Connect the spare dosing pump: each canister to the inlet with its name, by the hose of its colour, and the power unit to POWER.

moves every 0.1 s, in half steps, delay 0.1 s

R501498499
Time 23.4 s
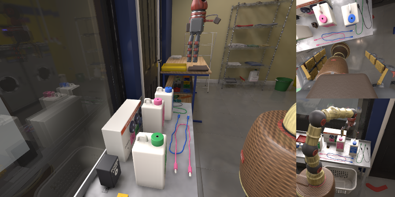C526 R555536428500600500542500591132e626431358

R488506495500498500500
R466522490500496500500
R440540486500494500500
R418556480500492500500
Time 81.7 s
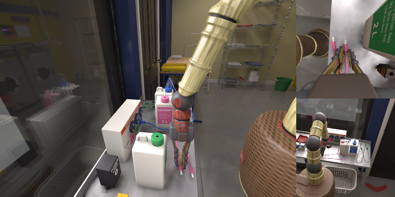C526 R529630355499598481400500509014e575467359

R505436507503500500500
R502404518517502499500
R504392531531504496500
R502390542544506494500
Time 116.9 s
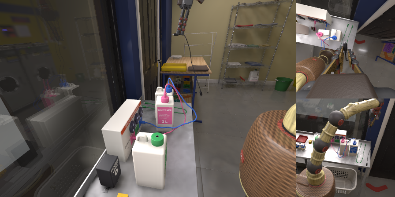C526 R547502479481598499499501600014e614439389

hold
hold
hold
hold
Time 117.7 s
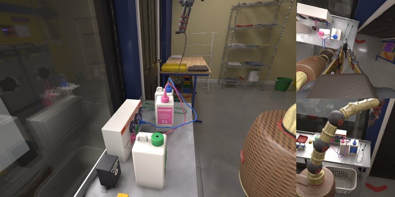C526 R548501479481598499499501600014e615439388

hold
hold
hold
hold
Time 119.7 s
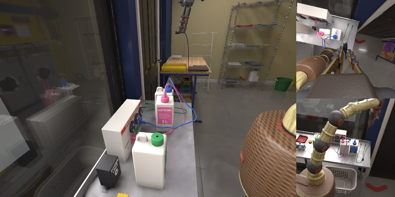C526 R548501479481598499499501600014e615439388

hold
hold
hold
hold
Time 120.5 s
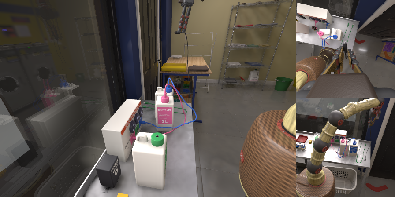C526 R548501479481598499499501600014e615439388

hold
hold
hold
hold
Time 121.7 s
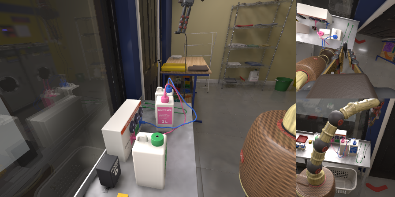C526 R548501479481598499499501600014e615439388

hold
hold
hold
hold
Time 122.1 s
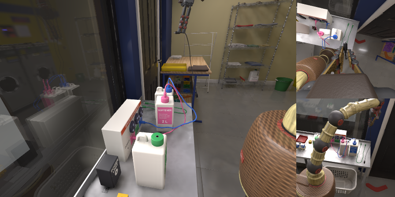C526 R548501479481598499499501600014e615439388

hold
hold
hold
hold
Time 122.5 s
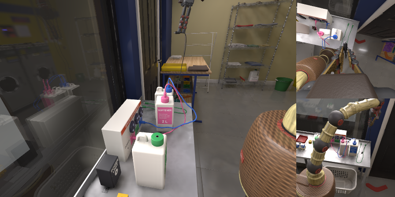C526 R548501479481598499499501600014e615439388

hold
hold
hold
hold
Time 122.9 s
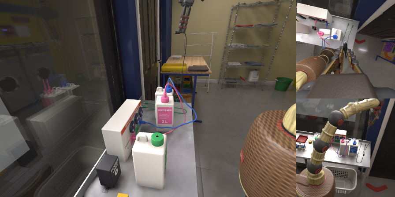C526 R548501479481598499499501600014e615439388

hold
hold
hold
hold
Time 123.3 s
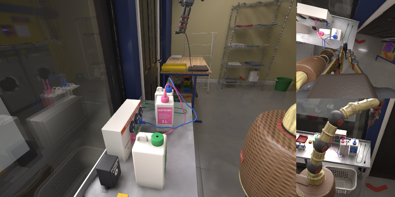C526 R548501479481598499499501600014e615439388

hold
hold
hold
hold
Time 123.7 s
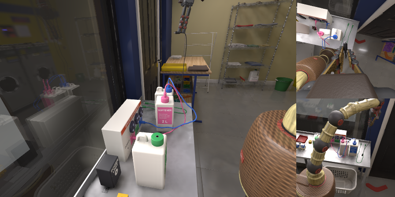C526 R548501479481598499499501600014e615439388

hold
hold
hold
hold
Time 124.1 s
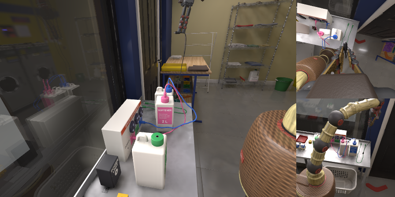C526 R548501479481598499499501600014e615439388

hold
hold
hold
hold
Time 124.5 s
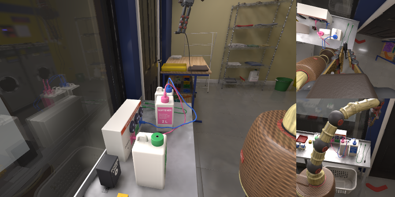C526 R548501479481598499499501600014e615439388

hold
hold
hold
hold
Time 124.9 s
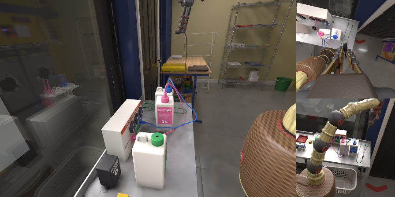C526 R548501479481598499499501600014e615439388

hold
hold
hold
hold
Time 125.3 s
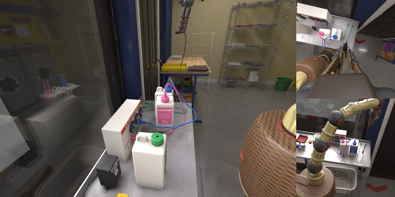C526 R548501479481598499499501600014e615439388

hold
hold
hold
hold
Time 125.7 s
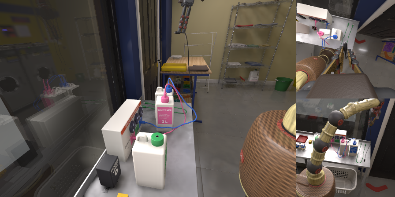C526 R548501479481598499499501600014e615439388

hold
hold
hold
hold
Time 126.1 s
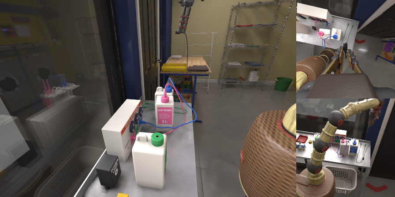C526 R548501479481598499499501600014e615439388

hold
hold
hold
hold
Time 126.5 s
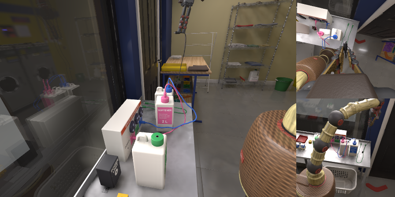C526 R548501479481598499499501600014e615439388

hold
hold
hold
hold
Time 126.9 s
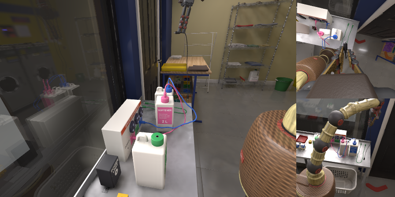C526 R548501479481598499499501600014e615439388

hold
hold
hold
hold
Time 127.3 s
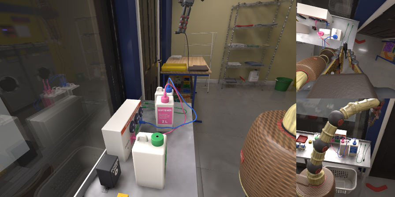C526 R548501479481598499499501600014e615439388

hold
hold
hold
hold
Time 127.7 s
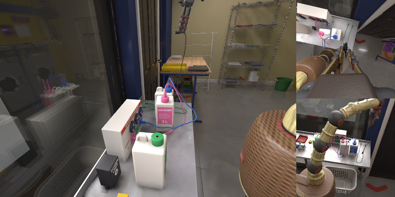C526 R548501479481598499499501600014e615439388

hold
hold
R508490485
R514484472
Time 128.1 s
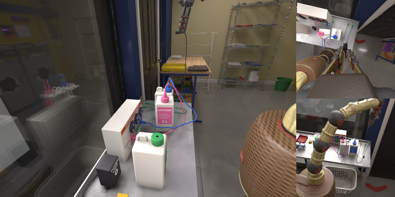C526 R548501479481598499499501600014e615439388

R519476458503502500500
R522472449503506500500
R523474445500512500500
R520476445499514499500
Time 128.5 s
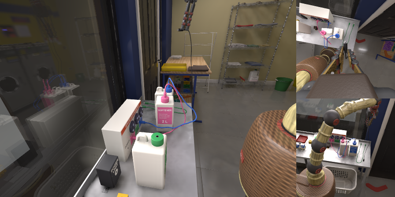C526 R552496469481598501503499600014e620434378

R518476438499514499500
R518472427500514500500
R522468411500514500500
R522466398500514500500
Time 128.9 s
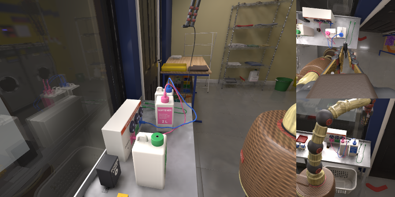C526 R556492455481598503514499599014e627430364

R518468392500510500500
R511472391497506500500
R505476391497504500500
R498480390497504500500
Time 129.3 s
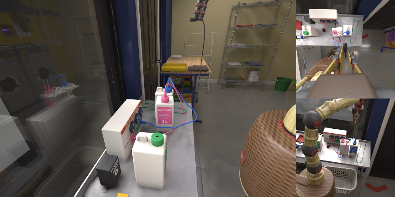C526 R558486433481598505520499598014e637427348

R491486389
R484490390499502499500
R474498392497504500500
R463504395497504500500
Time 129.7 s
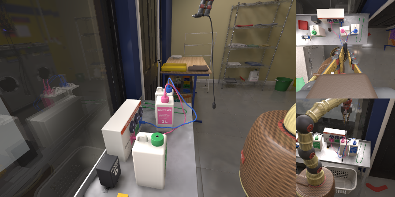C526 R555485410482598506522498597014e647428339

R455512402
R448516406496502502500
R442520412
R438524416
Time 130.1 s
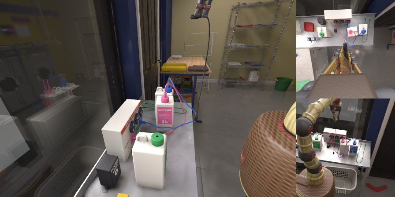C526 R546488393482598506525499597014e650428339

R434530421494498503500
R430536428
R429548441494500503500
R433560455
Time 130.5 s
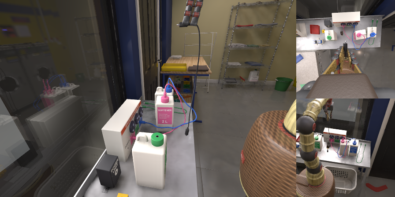C526 R530496375481598503524501597014e644428344

R442568474494500503500
R453572489494498503500
R462574500
R465576506496500502500
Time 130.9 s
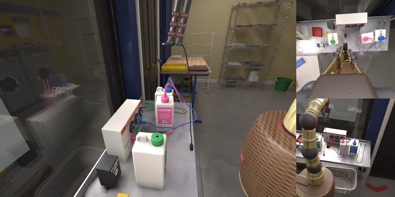C526 R519511372481598501524504597014e634429347

R468582511
R471590517496500502500
R480598525
R487602532497500503500
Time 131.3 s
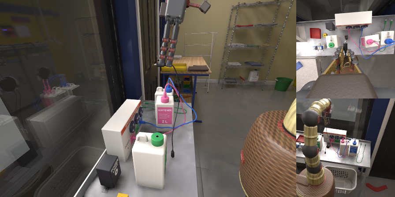C526 R513527374481598498524507597014e627430349

R490604532
R490604526497500503500
R487604518493498502500e433518526
R484600512489498503500e429522530
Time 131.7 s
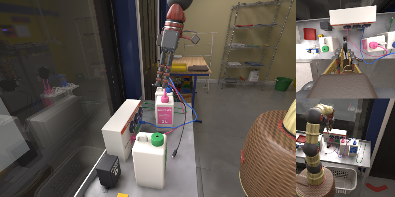C526 R510551379480598495524510597014e613434354

R479600505489500503500e426528533
R476602500487500505500e425536532
R471602490487500505500e419542532
R468602484487500505500e418548533
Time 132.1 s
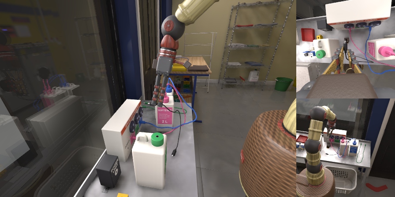C526 R505572379478597487524519595014e599440360

R468604476489500503500e414552529
R468604470489498503500
R463594472491496498500
R459586476494494492500
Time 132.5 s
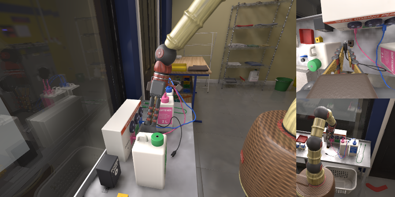C526 R498593373478596480523525594014e582451365

R457574482497494492500
R463566485497496494500
R474556484499498499500
R484550485
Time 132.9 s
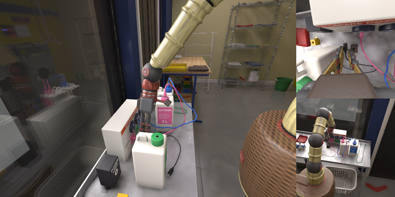C526 R490607370485596477521526594014e571460366

R488542489
R486538495
R482530499
R483520504
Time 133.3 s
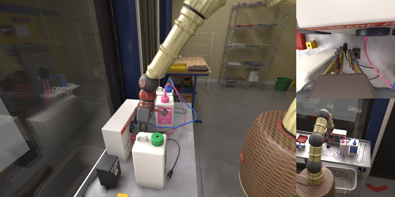C526 R487616368484596477521526594014e564467366

R489508503
R496502502
hold
hold
